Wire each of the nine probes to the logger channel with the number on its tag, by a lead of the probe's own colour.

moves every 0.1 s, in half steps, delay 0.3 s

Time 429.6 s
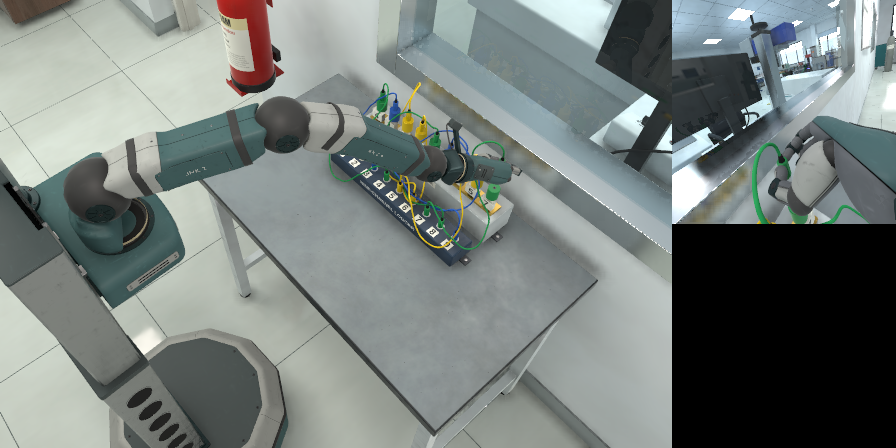C556 R596775474544557569584499446003t518534606i518559608m507545563e476699432

Rt500502499m500501500
Rm500500501
hold
R501504497499500503500
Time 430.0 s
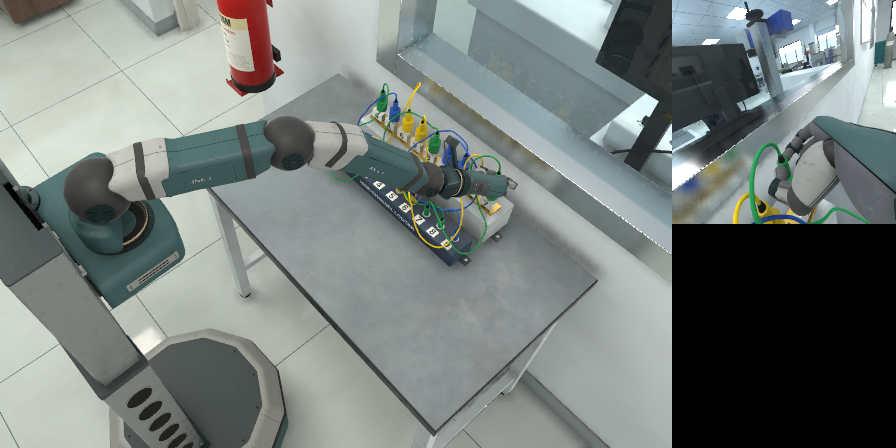C556 R596786474545556570584500446003t518534606i518559608m507545563e478709433

R499510494499502507500
R499512494498502510500
R498510496
R499508498
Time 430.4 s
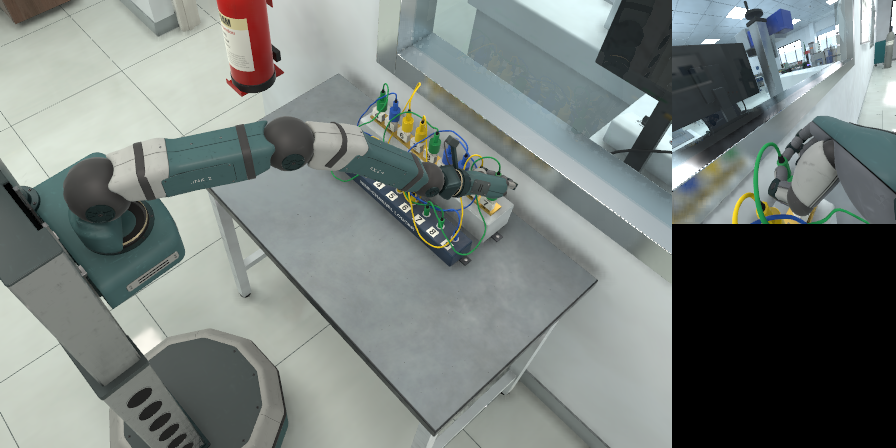C556 R596786474544557570584500446003t518534606i518559608m507545564e478709433

R500508500
R500508500
R500508500
R500506500
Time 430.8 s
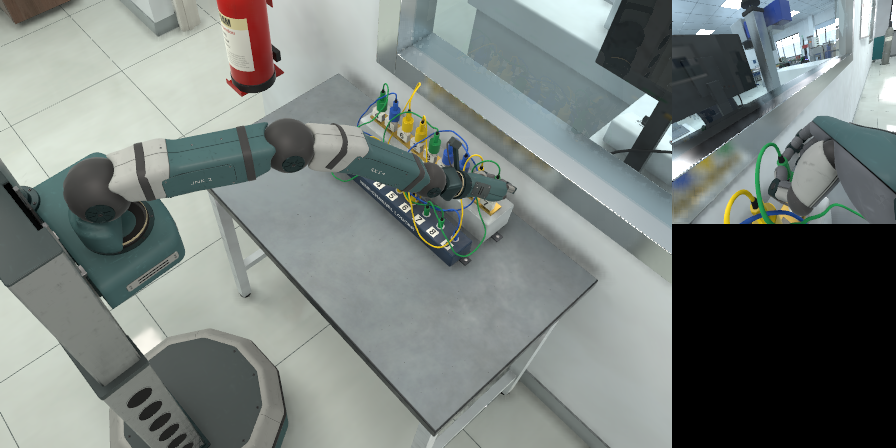C556 R596788473542559569584503446003t518534606i518559608m507545564e478710432

R500506500t500503499
Rt500504499i502494496m500500499
Rt500506498i502493496
Rt500507498i502492496
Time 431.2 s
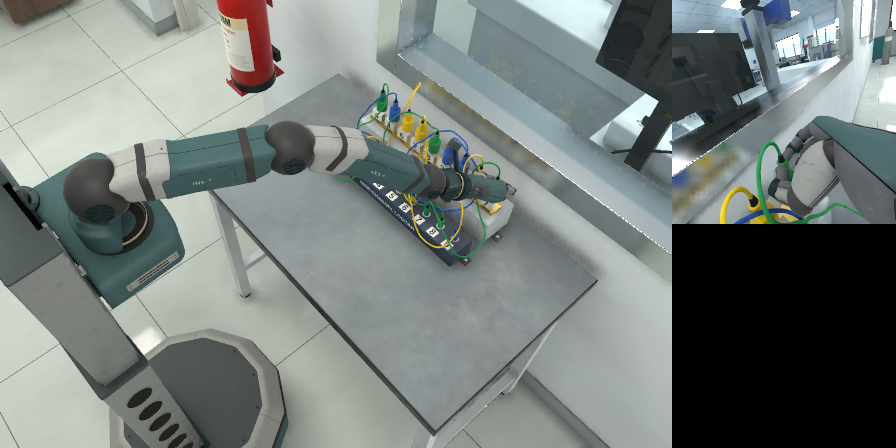C556 R596790473542559569584503446003t518534606i518559608m507545564e478712432

Rt500508497i501491495
hold
Rt500511495i501489493
R498506501507502496500t501518490i503483488m500500501
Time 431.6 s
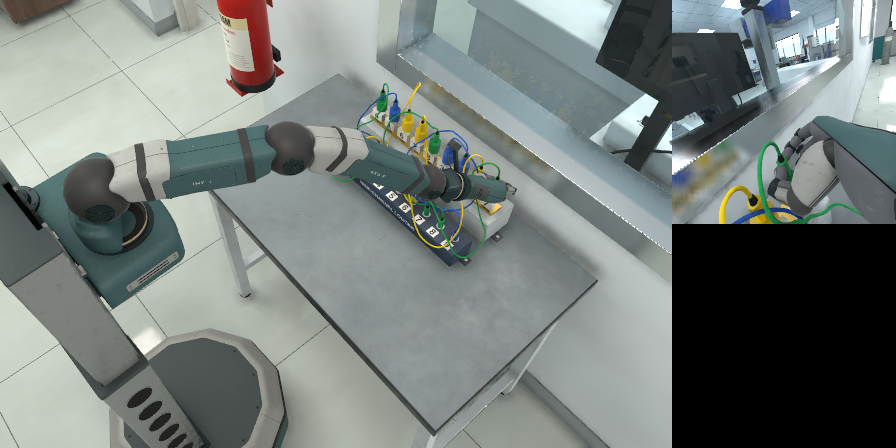C556 R596790473542559569584503446003t518534606i520558608m507545563e478712432

R498508501514506491500t502522487i504479485
R498510501517506489500i505479484m500501500
R499512503518506487500t503523486i505478484m500500499
R499518503512504492500
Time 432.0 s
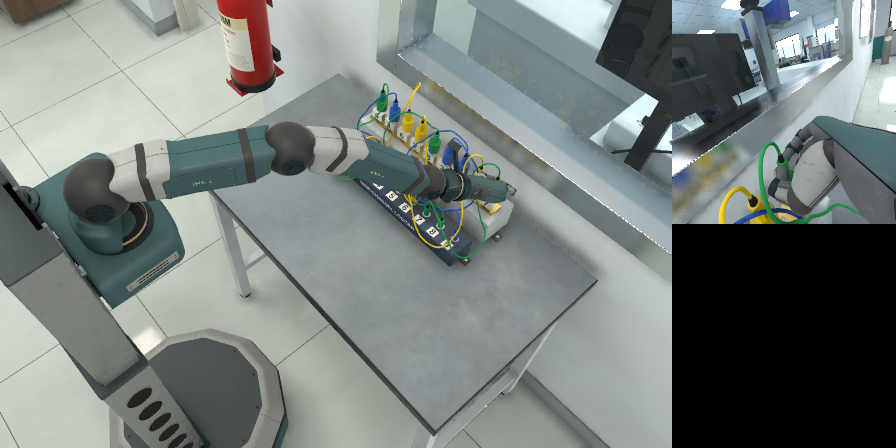C556 R596790473543558569584503446003t518534606i519558608m507545563e478712432

R497522504
R495528504
R496530506
R495526504
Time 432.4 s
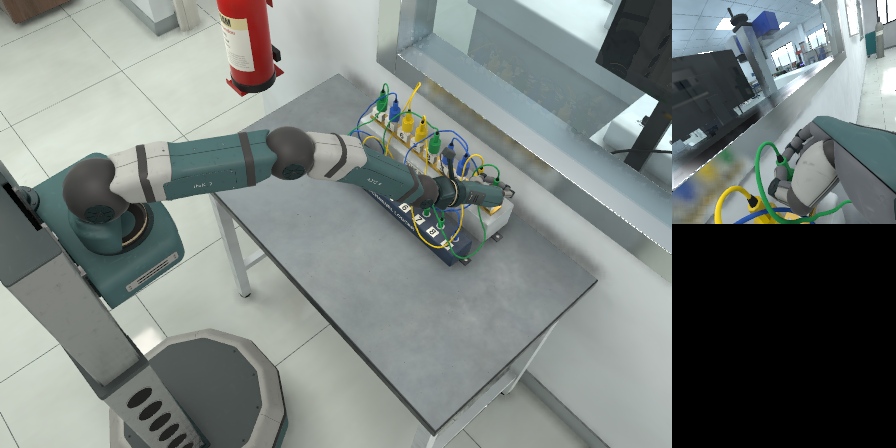C556 R596790473550546573581503442003t518534606i518558608m507545563e478715432

R497520504
hold
R497518504501500502500
hold
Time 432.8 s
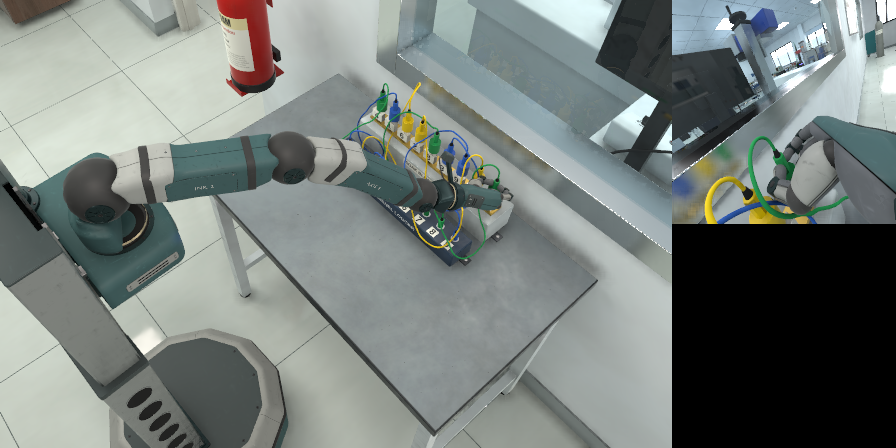C556 R596793473551545573582503442003t519534606i518559608m507545563e478718432

hold
R499508503
R500498500t500517490i504482488
R500496500t500506497i501493497
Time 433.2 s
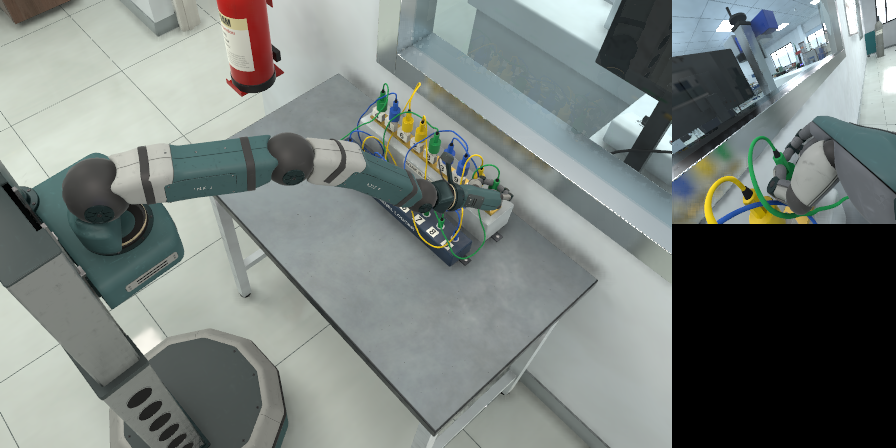C556 R596793473551545574581503442003t519534606i518559608m507545563e478719432

Rt500499500i500501500
Rt501497500i500503500
R501498502t500494500i499505499
Rt499493501i499507499m500499505
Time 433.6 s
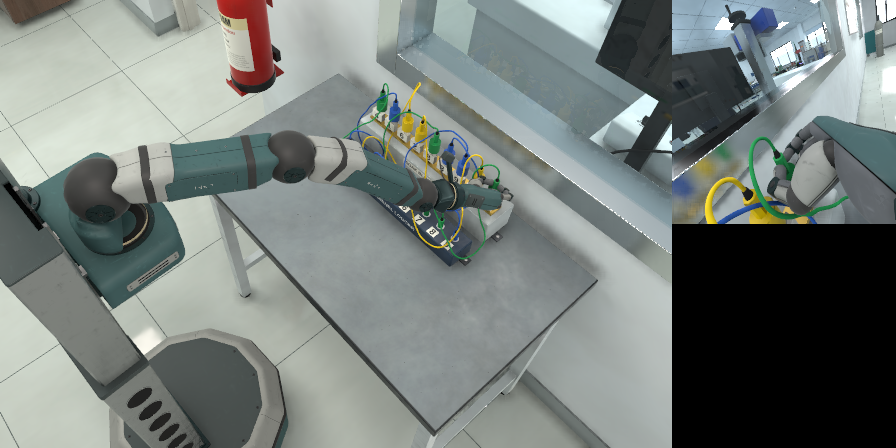C556 R596793473550546573581503442003t519534607i518559608m507545563e478718432

Rt498497500i499505500m500499506
Rm500500506
R496498497500500500500t498495499i499506500m500500506
R487488482500502500500t499492500i499508500m500500506
